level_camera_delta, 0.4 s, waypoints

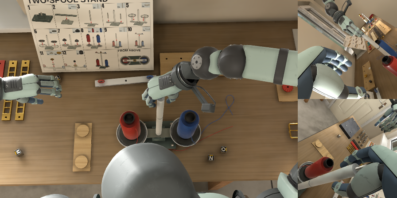R 23 826 298, 0 100 0, -100 0 -9, 27, tips 12 19 104, 20 59 105, 6 58 105, -8 34 51. L -260 798 299, 41 91 10, -88 42 -21, 45, tips 13 -11 105, 18 -68 106, 3 -68 106, -10 -69 102. Base. Camera 1935, -1 94 35, 100 1 0

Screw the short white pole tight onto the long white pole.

R498500499500410501501t500500501i500501500m500501500r500500504 L499500499500500500501t500500500i500500500m500500500r500500500 B500500500
